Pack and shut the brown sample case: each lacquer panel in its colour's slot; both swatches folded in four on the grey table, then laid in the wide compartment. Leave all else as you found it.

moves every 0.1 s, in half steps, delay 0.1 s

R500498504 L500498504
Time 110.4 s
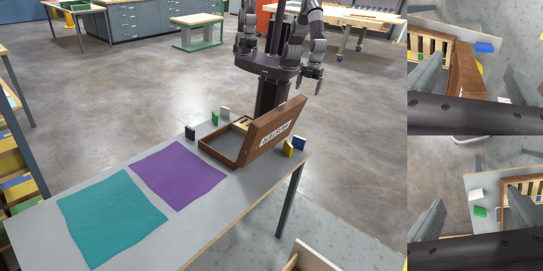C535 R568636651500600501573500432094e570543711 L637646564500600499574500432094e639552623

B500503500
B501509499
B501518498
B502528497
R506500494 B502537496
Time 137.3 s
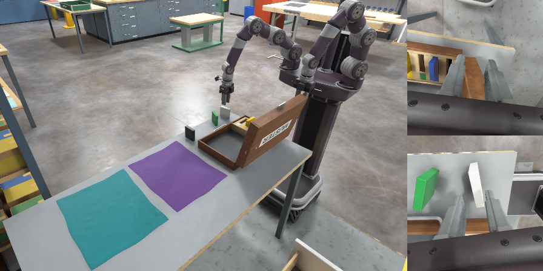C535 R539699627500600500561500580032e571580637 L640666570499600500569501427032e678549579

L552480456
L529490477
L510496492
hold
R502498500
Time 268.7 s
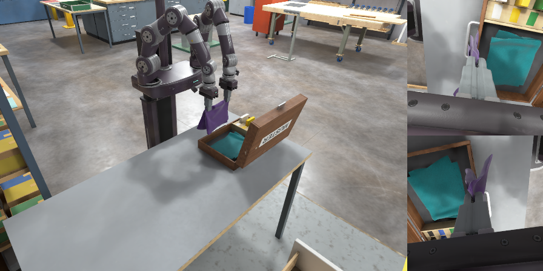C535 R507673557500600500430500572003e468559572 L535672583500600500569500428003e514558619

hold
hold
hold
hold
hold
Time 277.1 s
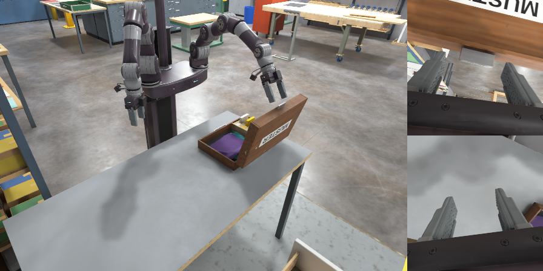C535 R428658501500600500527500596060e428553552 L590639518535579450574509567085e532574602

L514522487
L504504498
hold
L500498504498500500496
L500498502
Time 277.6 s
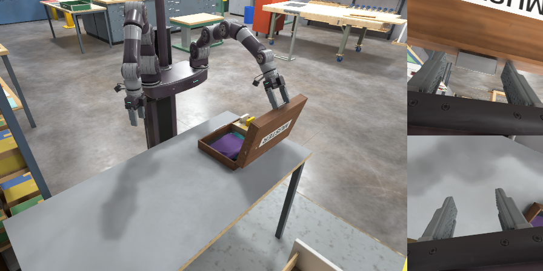C535 R428658501500600500527500596060e428553552 L592642516536579450574509567081e533578600

L500498502500500500496
hold
L500498504500500500496
hold
L500498504500500500496
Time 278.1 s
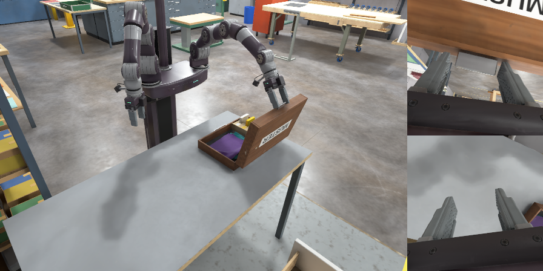C535 R428658501500600500527500596060e428553552 L592642516536579450574509567073e533578600

hold
L500498502500500500496
hold
L500498502498500500496
hold
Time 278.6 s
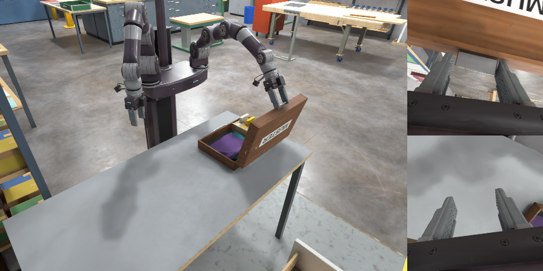C535 R428658501500600500527500596060e428553552 L592642516536579450574509567061e533578600

L498498502500500500496
hold
L498498502500500500496
hold
hold
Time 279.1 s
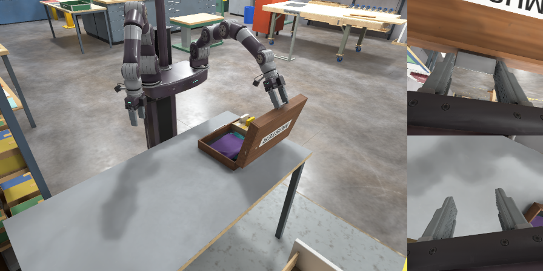C535 R428658501500600500527500596060e428553552 L592642516537579451574507567061e533578599

L475494523500500506500
L452488548502502510500
L432488568506502512500
L423492579508500512500
L419500583510500512500
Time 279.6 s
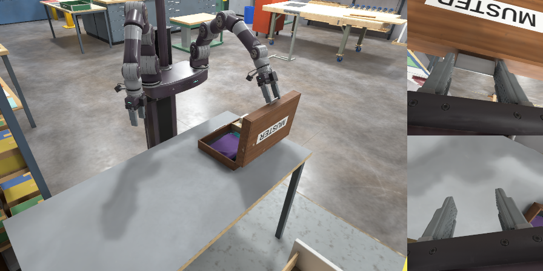C535 R428658501500600500527500596060e428553552 L580640528532582453574510567061e526565609

L419510581512502512500
L421520579512502512500
L423530579510502512500
L425540577512502512500
L427548575514500512500
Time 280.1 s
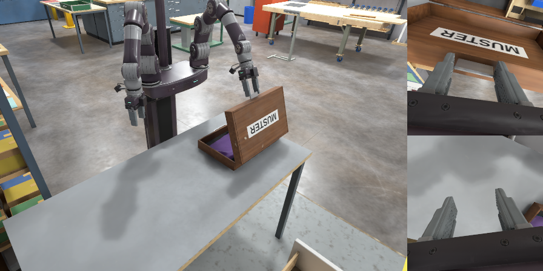C535 R428658501500600500527500596060e428553552 L559646550523588460574511567061e516555621

L431558572514500510500
L436566568512500510500
L440576564512500512500
L444582560512498510500
L450586552512498510500
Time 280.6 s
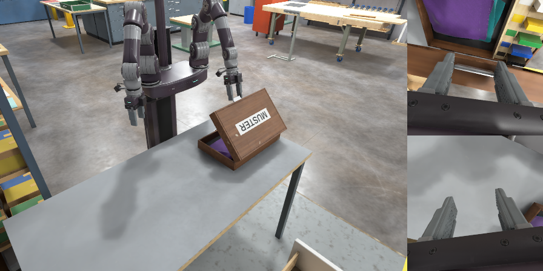C535 R428658501500600500527500596060e428553552 L542664568516594469573510567061e512555623

L456590548510498510500
L463594541510500508500
L469594537512500508500
L475586529510498508500
L483574523508498506500
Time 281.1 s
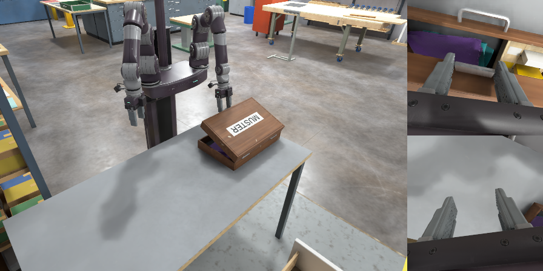C535 R428658501500600500527500596060e428553552 L531689578509597479572508569060e515569614

L489556516506500504500
L492542512506502504506
L496534510
L496528508502500504500
L498518506502500502500
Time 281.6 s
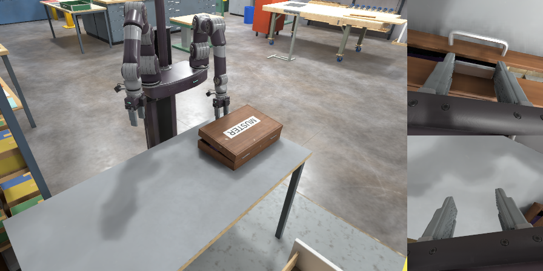C535 R428658500500600500527500596060e428553552 L529702581507598484572507569060e516579611

L498512506
L500510506502502502500
L500508504
L500506504
L500506504
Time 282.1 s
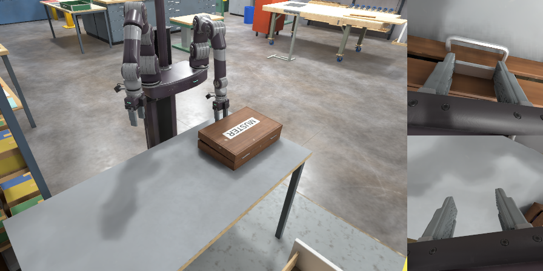C535 R428658500500600500527500596060e428553552 L529705581507599485572506569060e516582610

L500506504502500502500
L500506504
L500506504
L500506504
L500506504500500502506
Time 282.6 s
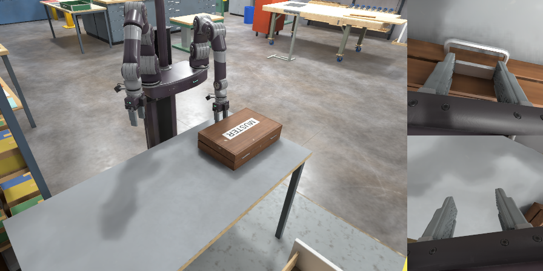C535 R428658500500600500527500596060e428553552 L529707581506599486572506569060e517584609

L500508506
L500508506502500502500
L500506506
hold
hold
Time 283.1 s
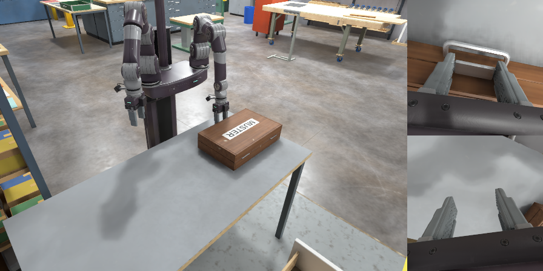C535 R428658501500600500527500596060e428553552 L529709581505599486572506569060e517586609

L500498502500500500500
hold
hold
hold
hold
hold
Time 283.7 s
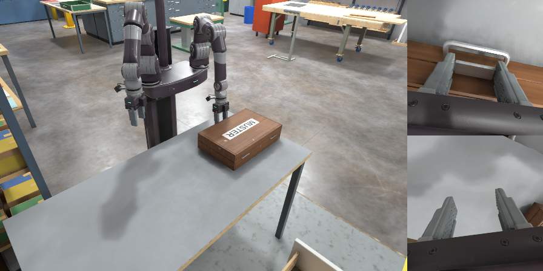C535 R428658501500600500527500596060e428553552 L529709581505599486572506569060e517585609

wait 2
L500498502500500500490
hold
Re500502500 Le504496488
hold
L498498502
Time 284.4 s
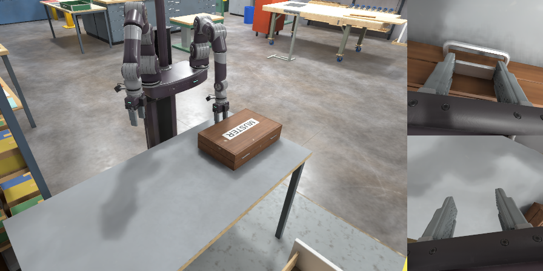C535 R428658501500600501527500596060e428553552 L529709581505599486572506569060e517585607

hold
hold
Le504498496
hold
Le504498496
hold
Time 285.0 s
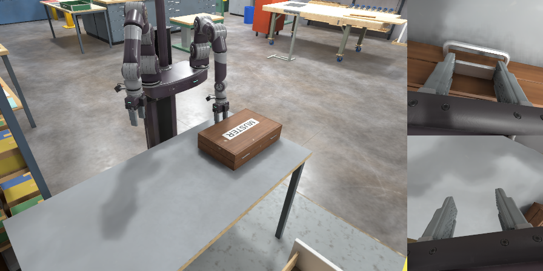C535 R429658501500600500527500596060e428553552 L529709581505599486572506569060e517585607

Le504498496
Le506496490
Le504498496
L500500502500500500520e504498490
L500504504e504502492
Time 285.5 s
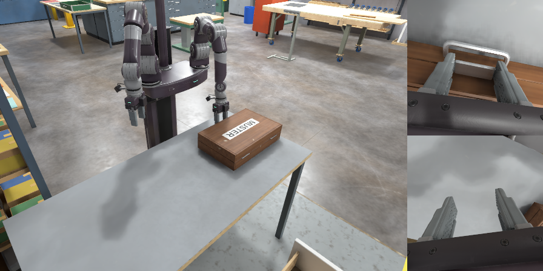C535 R428658501500600500527500596060e428553552 L529709581505599486572506569060e518585607

Le504504494
L500502504
hold
hold
L500486502496500498500
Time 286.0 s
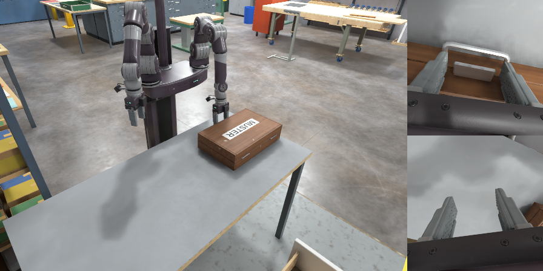C535 R428658501500600500527500596060e428553552 L529709582505599487572506569080e518586607

L500464504490500496500
L500442504484500493500
L500424502480500491500e467450571
Re500500498 L500412500480500491500e465442573
Re500502500 L502406496480502489500e465442571
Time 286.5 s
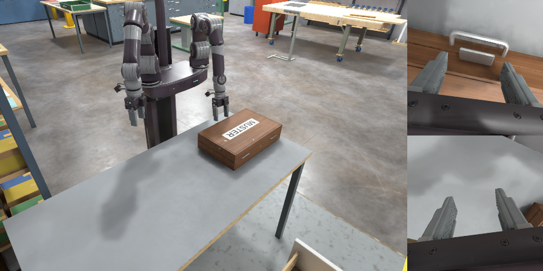C535 R428658501500600501527500596060e428553552 L529695582511596474572510569080e510575624

L502420494482502491500e472452559
L502444494486500496500e487462528
L504462496490500496500e496470510
Re500502500 L506464496492500496500e498468504
Re500504502 L504464498492500496500e498470506
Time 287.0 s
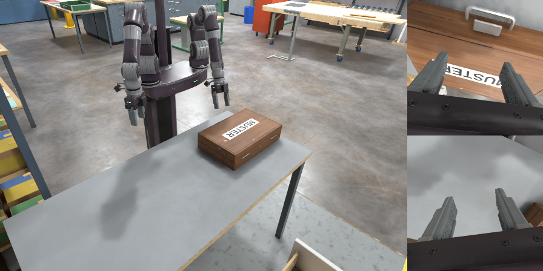C535 R428658501500600500527500596060e428553552 L529678580516591461573515566080e505564633

Re500504502 L502462498492500498500e496472510
Re500504502 L502456498490500498500e493470516
Re500504502 L502454500490500496500e491470518
Re500504502 L502470500e496482512
Le500496502
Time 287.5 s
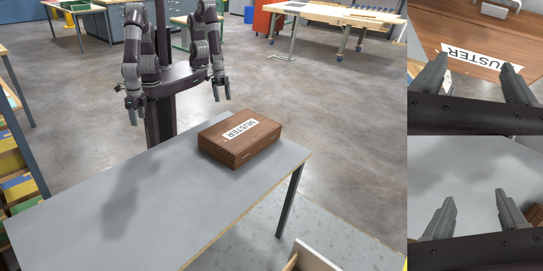C535 R428658501500600500527500596060e428554553 L530667579519587454574518565080e504557637

Re500488492
hold
hold
hold
hold
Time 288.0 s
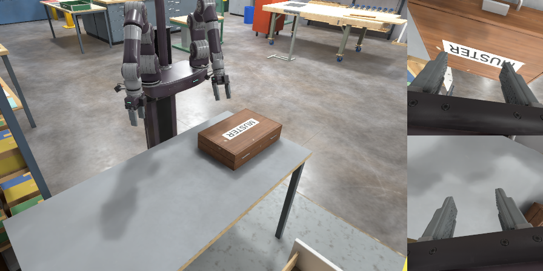C535 R428658501500600500527500596060e428553552 L530667579519587454574518565080e504557637

hold
hold
hold
hold
hold
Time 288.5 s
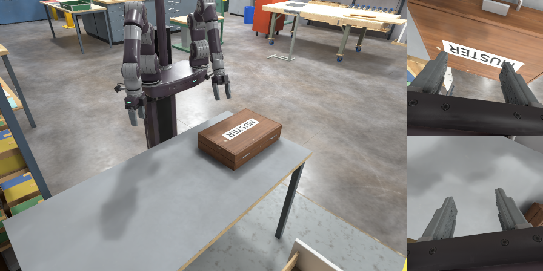C535 R428658501500600500527500596060e428553552 L530667579519587454574518565080e504557637

hold
hold
hold
hold
hold
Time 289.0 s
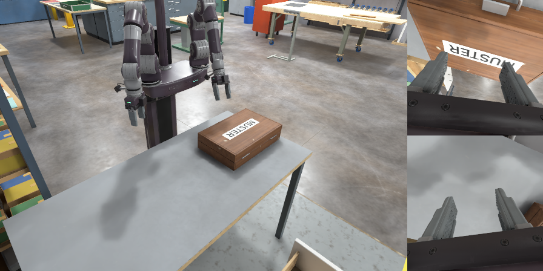C535 R428658501500600500527500596060e428553552 L530667579519587454574518565080e504557637

done
